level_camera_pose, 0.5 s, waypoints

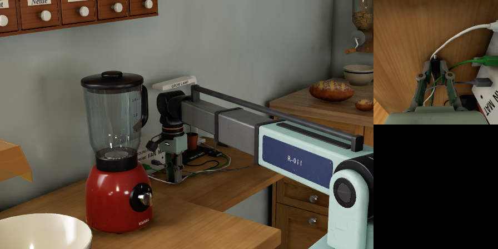R -51 645 1707, 0 100 0, -79 0 62, 19. Camera 645, -1 27 96, 100 2 0
R487661677500600500421500562019

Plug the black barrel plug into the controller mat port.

R487662677500600500421500562000
